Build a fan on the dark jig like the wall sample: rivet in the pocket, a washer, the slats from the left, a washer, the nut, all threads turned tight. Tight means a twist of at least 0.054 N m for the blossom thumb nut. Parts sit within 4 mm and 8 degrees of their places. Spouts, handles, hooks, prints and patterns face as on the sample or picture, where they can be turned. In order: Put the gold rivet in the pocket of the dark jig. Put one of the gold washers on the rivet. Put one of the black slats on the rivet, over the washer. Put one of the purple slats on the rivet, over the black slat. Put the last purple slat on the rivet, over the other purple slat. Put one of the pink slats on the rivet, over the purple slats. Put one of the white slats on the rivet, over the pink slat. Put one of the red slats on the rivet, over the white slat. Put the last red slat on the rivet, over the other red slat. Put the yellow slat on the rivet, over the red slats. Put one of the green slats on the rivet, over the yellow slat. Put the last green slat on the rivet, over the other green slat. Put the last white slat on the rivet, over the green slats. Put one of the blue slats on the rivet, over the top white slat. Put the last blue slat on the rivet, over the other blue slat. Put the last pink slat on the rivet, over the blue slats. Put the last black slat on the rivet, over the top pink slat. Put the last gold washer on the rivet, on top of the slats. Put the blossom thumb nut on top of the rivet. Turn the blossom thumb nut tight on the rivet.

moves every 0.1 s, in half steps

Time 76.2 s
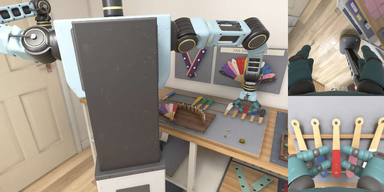C523 R637627476500600500419500559021t519482609i519518609m481518609r481482609e603518434 L390538470500600500599500516112t519566631i519434631m481434631r481566631e353499406

hold
hold
R499498498
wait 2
R499508498
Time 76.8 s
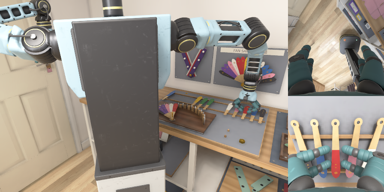C523 R637627476500600500419500559021t519482609i519518609m481518609r481482609e603518433 L390538470500600500599500516112t519566631i519434631m481434631r481566631e353499406

R501518497501502502500
R500526496
R501526497t500505500i500495500m500495500r500505500
hold
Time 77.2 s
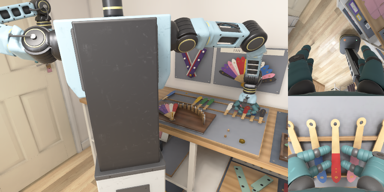C523 R637631476499600500420499560017t519484609i519517609m481517609r481484609e603520435 L390538470500600500599500516112t519566631i519434631m481434631r481566631e353499406

R499506498t500505500i500495500m500495500r500505500
R498498497t500505500i500495500
Rt500505500i500495500m500501500r500499500
Rt500503500i500495500m500501500r500499500
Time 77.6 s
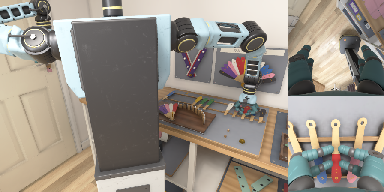C523 R637631476499600500420500560007t519489609i519512609m481515609r481486609e603521435 L390538470500600500599500516112t519566631i519434631m481434631r481566631e353499406

Rt500500499i500499499m500499499r500501499
Rt500502498i500497497m500495498r500505498
Ri500496496m500494497r500506497
R499498498i500496497m500496498r500504498
R499490498
R495476499
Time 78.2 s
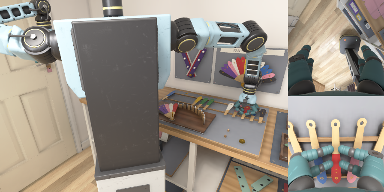C523 R637630476499600500420499560007t519489609i519511609m481514609r481486609e603521435 L390538470500600500599500516112t519566631i519434631m481434631r481566631e353499406

R479456501502498499500
R456440500
R427428501500494500500
R401426501500494500500e504436447
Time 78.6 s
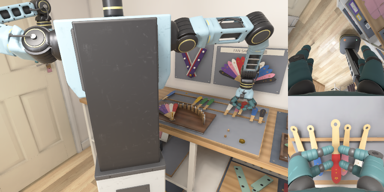C523 R630622476500600500419500559007t519489609i519511609m481514609r481486609e604513430 L390538470500600499599500516112t519566631i519434631m481434631r481566631e353499406

R378438502500492500500e500444449
R363454504500492500500
R354474505501492502500
R351486504499492503500
